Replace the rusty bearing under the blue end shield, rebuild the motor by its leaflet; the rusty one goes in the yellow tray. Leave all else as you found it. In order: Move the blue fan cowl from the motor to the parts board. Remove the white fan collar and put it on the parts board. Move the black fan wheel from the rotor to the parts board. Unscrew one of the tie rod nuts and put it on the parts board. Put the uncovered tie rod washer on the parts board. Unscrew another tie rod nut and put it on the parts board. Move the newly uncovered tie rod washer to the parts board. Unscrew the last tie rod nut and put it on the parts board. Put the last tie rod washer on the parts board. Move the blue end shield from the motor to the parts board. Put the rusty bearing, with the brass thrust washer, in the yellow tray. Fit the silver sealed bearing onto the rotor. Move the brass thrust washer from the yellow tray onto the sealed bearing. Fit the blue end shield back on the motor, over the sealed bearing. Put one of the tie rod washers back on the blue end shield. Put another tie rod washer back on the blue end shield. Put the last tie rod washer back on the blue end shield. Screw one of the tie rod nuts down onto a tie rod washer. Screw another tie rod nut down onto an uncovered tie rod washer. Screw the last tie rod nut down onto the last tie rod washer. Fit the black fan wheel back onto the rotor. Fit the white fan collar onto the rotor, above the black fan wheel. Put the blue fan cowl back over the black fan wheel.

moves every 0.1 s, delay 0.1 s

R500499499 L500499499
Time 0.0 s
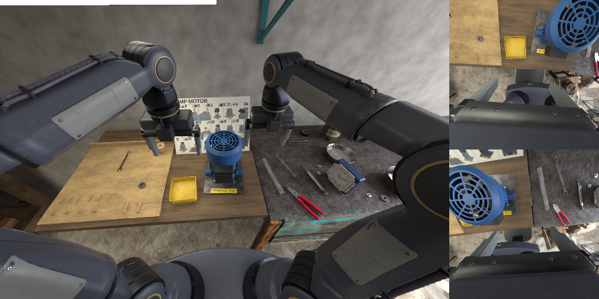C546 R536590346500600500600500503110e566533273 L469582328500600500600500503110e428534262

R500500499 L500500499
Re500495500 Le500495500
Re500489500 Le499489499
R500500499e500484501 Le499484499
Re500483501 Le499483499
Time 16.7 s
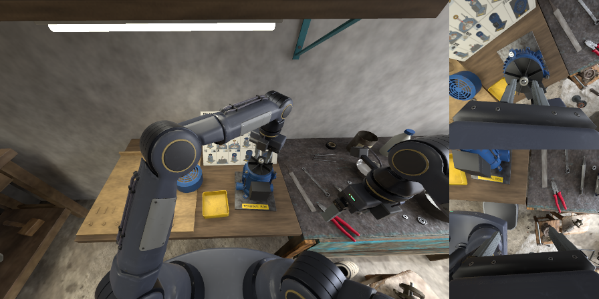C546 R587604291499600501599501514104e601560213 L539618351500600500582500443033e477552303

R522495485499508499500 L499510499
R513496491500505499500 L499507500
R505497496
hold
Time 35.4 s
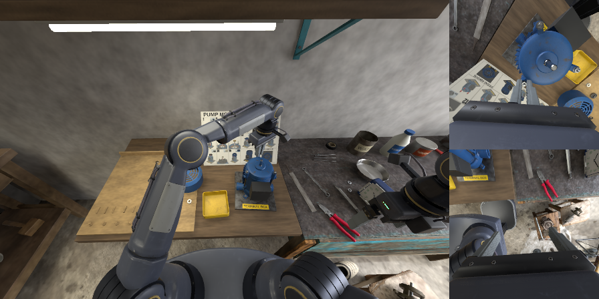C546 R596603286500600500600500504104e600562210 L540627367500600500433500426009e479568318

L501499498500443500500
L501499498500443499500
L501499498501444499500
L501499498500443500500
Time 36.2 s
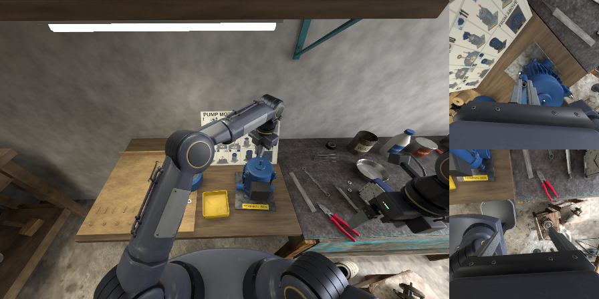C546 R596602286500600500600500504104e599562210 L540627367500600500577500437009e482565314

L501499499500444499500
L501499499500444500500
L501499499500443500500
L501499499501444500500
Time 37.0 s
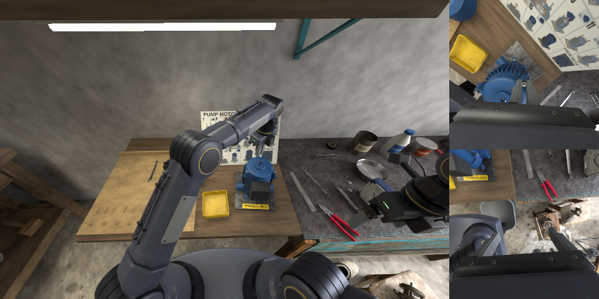C546 R596602286500600500600500504104e599562210 L540626367500600500560500580009e487562309

L500499499500443500500
L500499498501448500500
L500499498501465499500
hold
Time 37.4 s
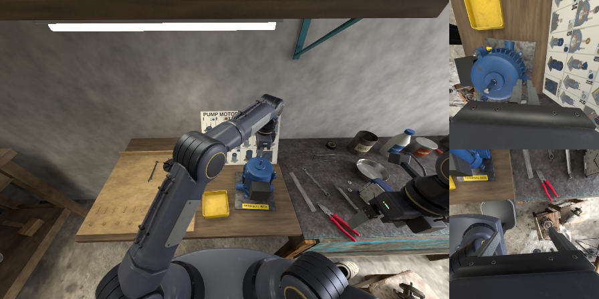C546 R596602286500600500600500504104e599562210 L540626367499600500489500599009e490562307

hold
L500499498500500500500
hold
hold
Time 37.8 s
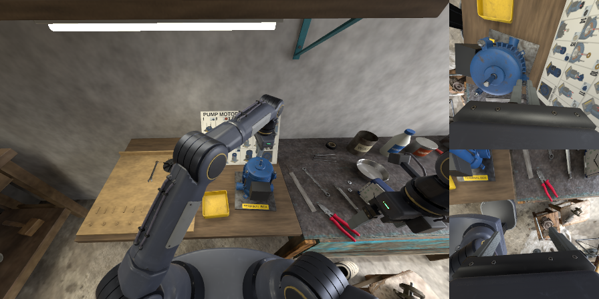C546 R596602286500600500600500504104e599562210 L540626367499600500484500599009e490562306

L500499498500500499510
L500499498500500499507
hold
hold
hold
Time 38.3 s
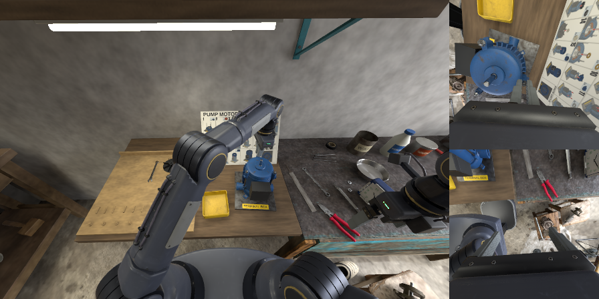C546 R596602286500600500600500504104e599562210 L540626367500600500483500599016e490561306

hold
L499499500500504500500
L499499500500522500500
L499499499500542500500
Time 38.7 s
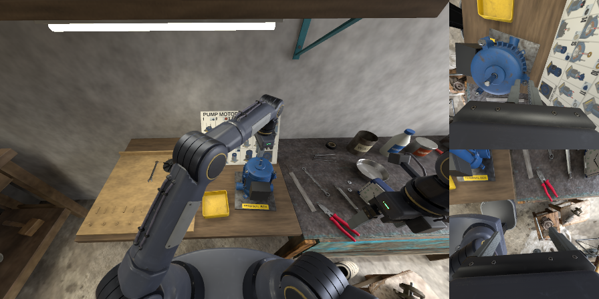C546 R596602286500600500600500504104e599562210 L540626367500600500489500599016e489562307

L498499499500552500500
L498499499500554500500e492502508
L499499499500554500500
L499499499500555500500
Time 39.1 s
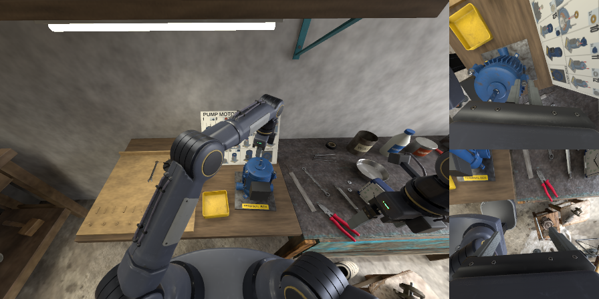C546 R596602286500600500600500504104e599562210 L540626367500600500558500581016e486562310

L499499499500554500500
L499499498500555500500
L499499499500555500500
L498499499500554500500
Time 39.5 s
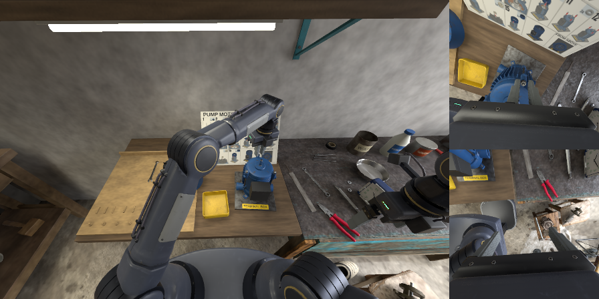C546 R596603286500600500600500504104e599562210 L540626367500600500599500517016e484563312

L499500499500554500500
L499499499500555500500
L499499499500554500500
L499499499500555499500
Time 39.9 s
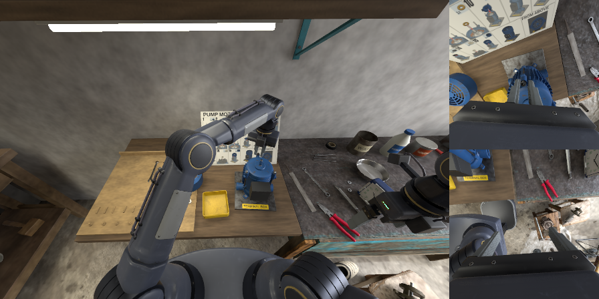C546 R596602286500600500600500504104e599562210 L540626367500600500582500443016e482565314

L499500498500555500500
L498499499500555500500
L499499499500554500500
L499499499500554500500e494507508
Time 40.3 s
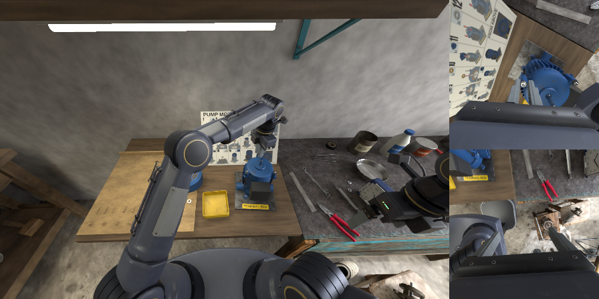C546 R596602286500600500600500504104e599562210 L540626367500600500518500402016e480566316

L499500499500555500500
L499500499500555500500
L499499499500554500500
L499499499500554499500
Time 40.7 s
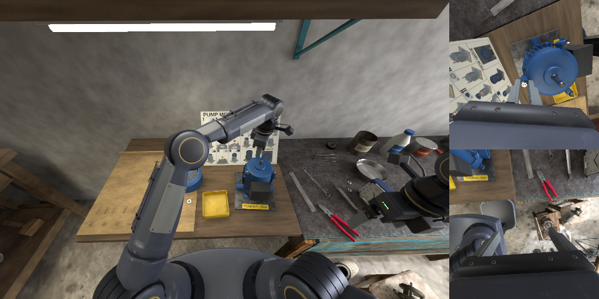C546 R596603286500600500600500504104e599562210 L540627367500600500443499418016e478569318

L499499499500553499500
L498499499500554500500
L499499498501554500500
L499499498500551500500
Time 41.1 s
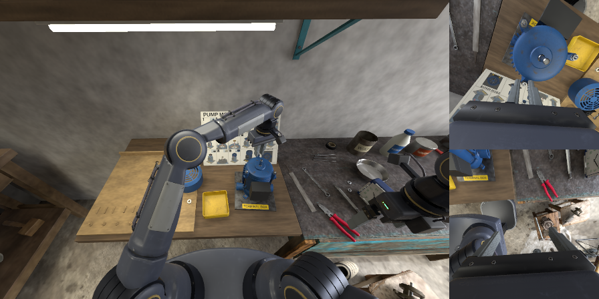C546 R596603286500600500600500504104e599562210 L540627367500600500402500482016e477570320

L499499499500532500500
hold
L499499499500502499500
L499499499500500499484
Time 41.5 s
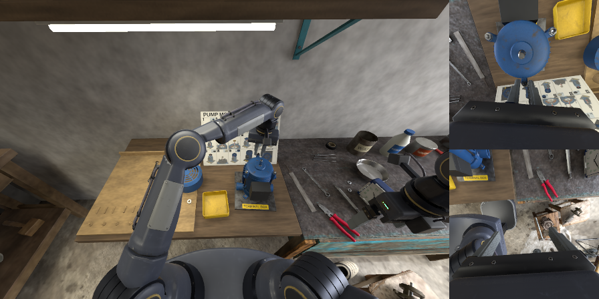C546 R596603286500600500600500504104e599562210 L540627367500600500402500520016e476571321

hold
hold
hold
L499500499500496500500
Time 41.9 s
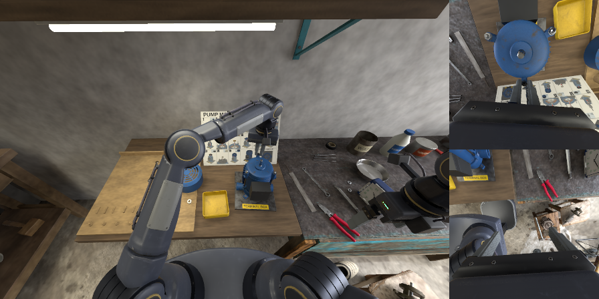C546 R596603286500600500600500504104e599562210 L540627367500600500402500520009e476571321

L499500499500478500500
L499499499500457500500
L499500499500447500500
L500500498500444500500
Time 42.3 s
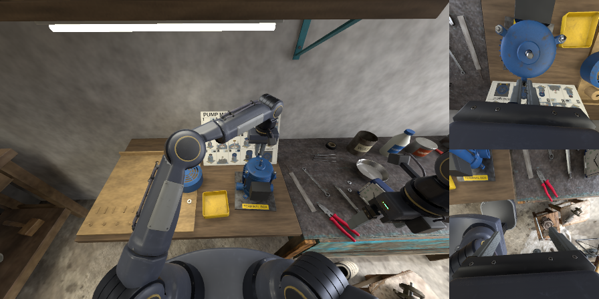C546 R596603286500600500600500504104e599562210 L539627367500600500402500480009e477569319

L500500498500444501500
L500500499500444500500e503498497
L500499499500444500500
L500499499500443500500
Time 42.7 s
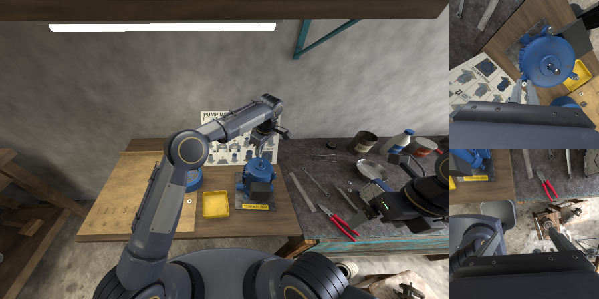C546 R596603286500600500600500504104e599562210 L540626367500600500446500416009e479568318

L500500499500444500500
L500500499500444500500
L500500499500444500500
L500500499501444500500
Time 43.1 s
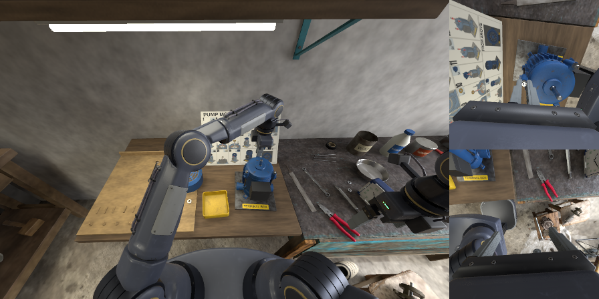C546 R596603286500600500600500504104e599562210 L540626367500600500523500403009e481566316

L500500499501443500500
L500500499500444500500
L500500499500444499500
L500500499500444499500
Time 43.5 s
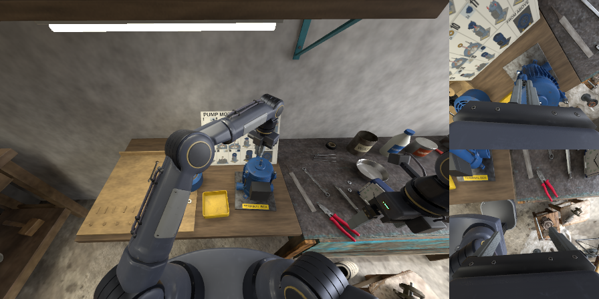C546 R596603286500600500600500504104e599562210 L540626367500600500587500450009e483564313

L500500499500444500500
L500500499500444500500e504499497
L500500499501445500500
L500500499501445500500
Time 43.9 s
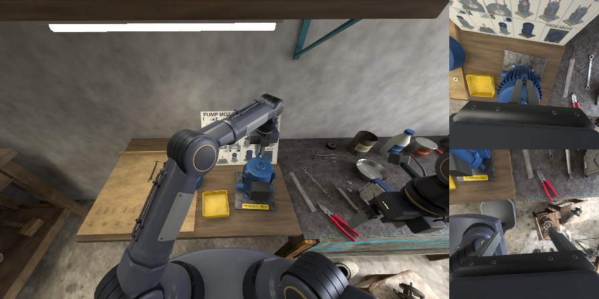C546 R596603286500600500600500504104e599562210 L540626367500600500596500528009e485563311

L500500499500444500500
L499500499500444500500
L499500499500444500500
L499500499500444500500
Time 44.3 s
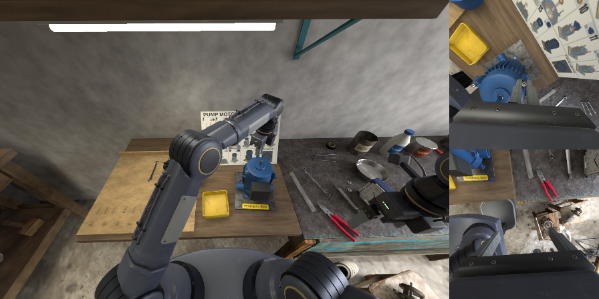C546 R596603286500600500600500504104e599562210 L540626367500600500547500588009e488562309

L499500499500444500500
L499500499501447500500
L499500499501467500500
L499500499500487500500
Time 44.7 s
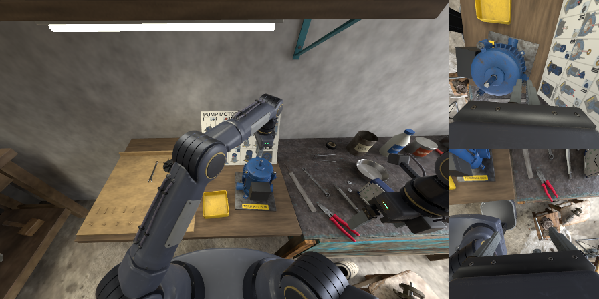C546 R596603286500600500600500504104e599562210 L540626367500600500473500596009e490562306

L499500499500498500500
hold
hold
L499500499500500500510
L499500499500500500507
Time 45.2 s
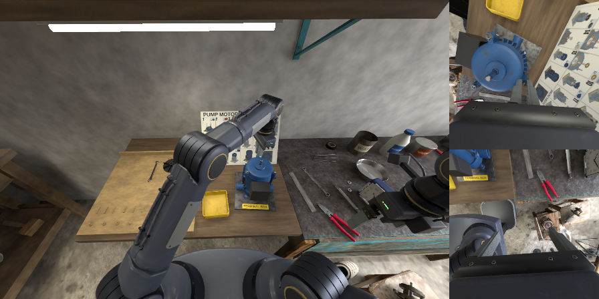C546 R596603286500600500600500504104e599562210 L539626367500600500468500595009e490562306

hold
hold
L499499499500504500500
L499498499500523500500
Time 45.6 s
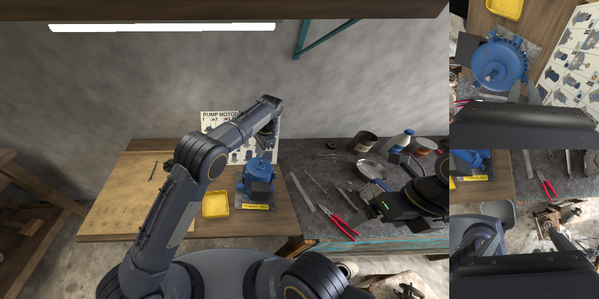C546 R596603286500600500600500504104e599562210 L540627367500600500470500595016e490562307

L499499499500543499500
L499499499500554499500
L499499499500556500500
L499499499500557500500
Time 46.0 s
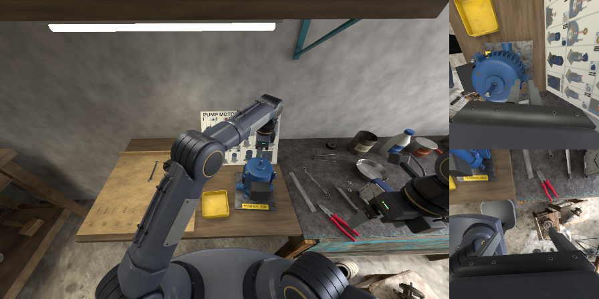C546 R596603286500600500600500504104e599562210 L540626367500600500538500593016e488562308

L499499499500556500500
L498499499500557500500
L499499499500557500500
L499499498500556500500
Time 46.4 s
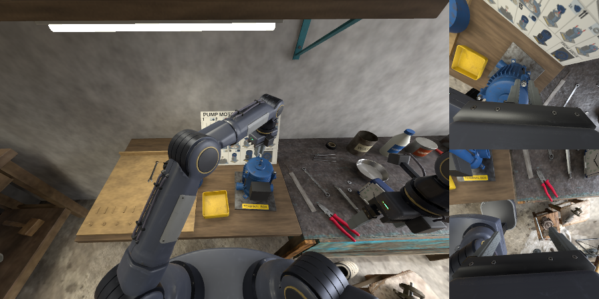C546 R596603286500600500600500504104e599562210 L540626367500600500593500536016e485563311

L499499499500555499500e492504508
L499499499500555499500
L499500499500555500500
L499500498500556500500
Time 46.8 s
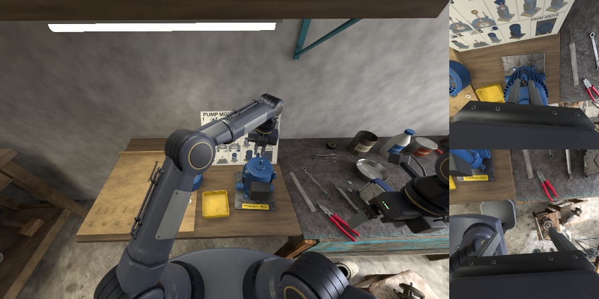C546 R596602286500600500600500504104e599562210 L540626367500600500591500459016e482564313

L499499499500556500500
L499499499500557500500
L499499499500557500500
L499499498500556500500
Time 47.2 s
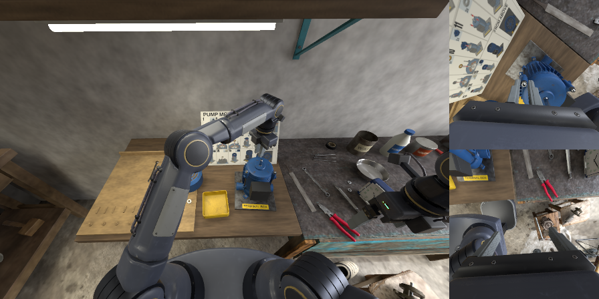C546 R596602286500600500600500504104e599562210 L540626367500600500534500406016e481566315

L499499499500557500500
L499500499500556500500
L499500499500555499500
L499499498500555499500
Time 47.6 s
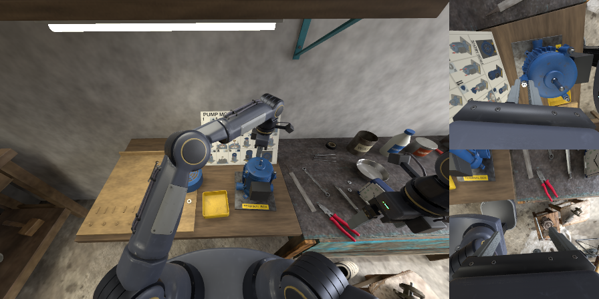C546 R596602286500600500600500504104e599562210 L540626367500600500455499411016e479567317

L498499499500556500500
L499499499501557500500e495506507
Re503501501 L499499499501556499500
L499499499500556499500
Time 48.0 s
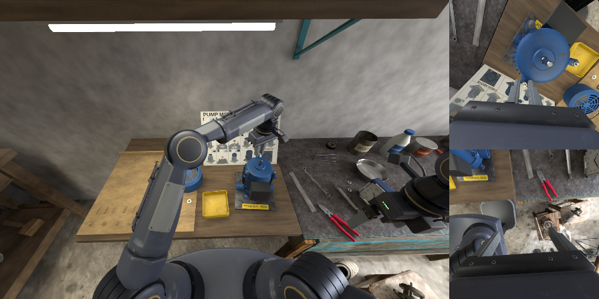C546 R596603286500600500600500504104e600562210 L540626367500600500404500471016e476570320

L499500499500552500500
L499500499500533500500
L499499499500514500500
hold
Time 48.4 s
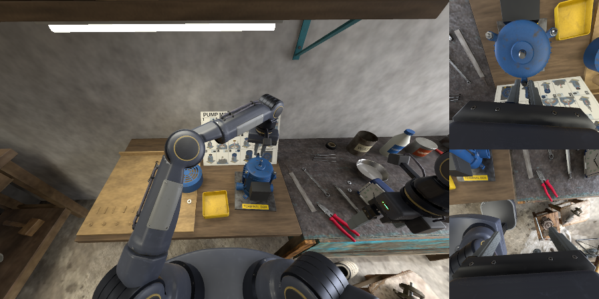C546 R596603286500600500600500504104e600562210 L540627367500600500402500520016e476571321

L499499498500500500484
hold
L499499499
hold
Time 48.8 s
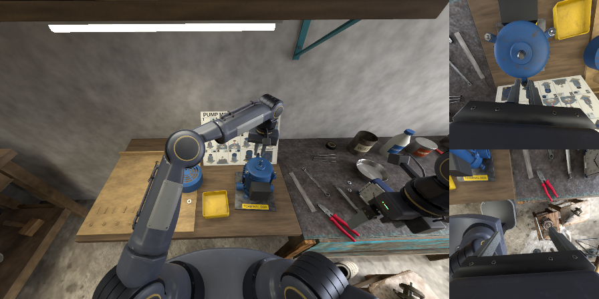C546 R596603286500600500600500504104e600562210 L540627367500600500402500520016e476571321

hold
hold
L500499499500496500500
L500499499500478500500
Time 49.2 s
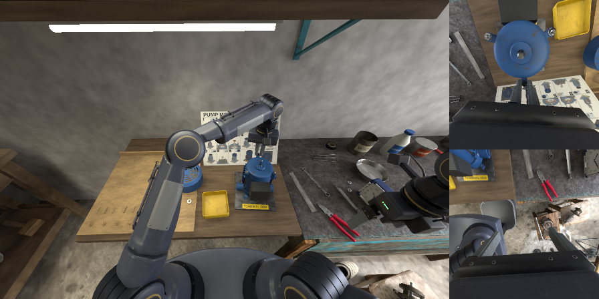C546 R596603286500600500600500504104e600562210 L540627367499600499402500519009e477571321

L500499499501457500500
L500499499501446500500
L499499499501443500500
L499499499500444500500
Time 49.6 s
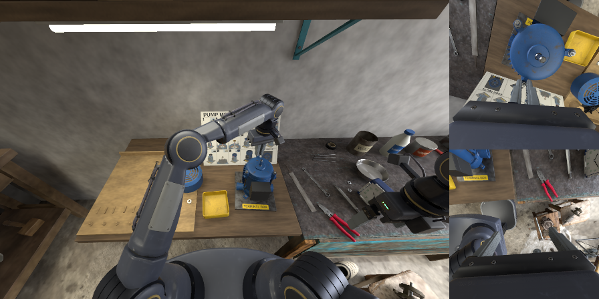C546 R596603286500600500600500504104e600562210 L540627367500600500412499453009e478569319

L499499499500443500500
L499499499500443500500
L500499499501445500500
L499499499501443500500
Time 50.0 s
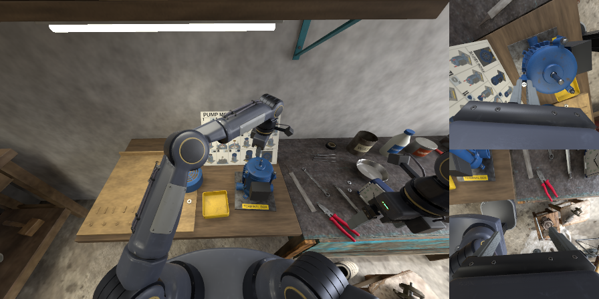C546 R596603286500600500600500504104e600562210 L540626367500600500473500404009e479567317

L499499499500443500500e503498497
L499499499500444500500
L499499499500444500500
L499499499500445500500
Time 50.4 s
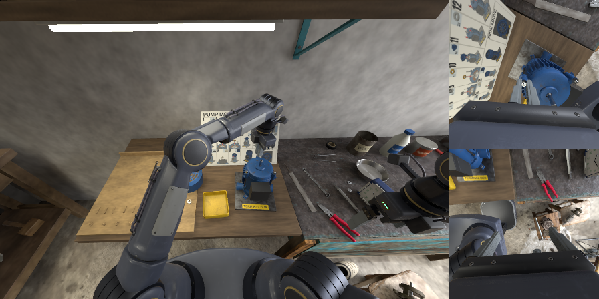C546 R596603286500600500600500504104e600562210 L540626367500600500551500414009e481565315

L499499499500443500500
L499499499500444500500
L499499499500443500500
L500499499500444500500
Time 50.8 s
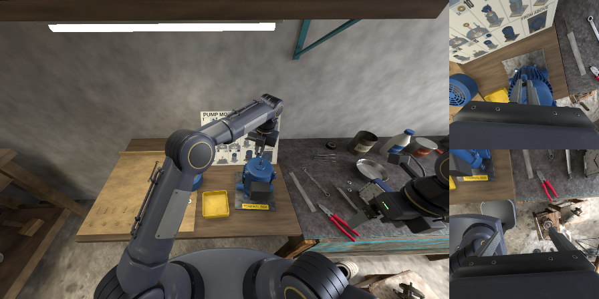C546 R596603286500600500600500504104e600562210 L539626367500600500595500468009e482564313

L500499499500444500500
L500499499501443500500
L500499499501444500500
L500499499501444500500
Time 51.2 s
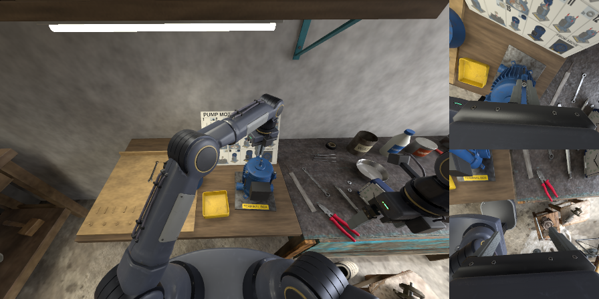C546 R596603286500600500600500504104e600562210 L540626367500600500584500555009e486563310

L500499499500444500500
L500499499500445500500
L500499499500444500500e504500496
L500499499501444500500
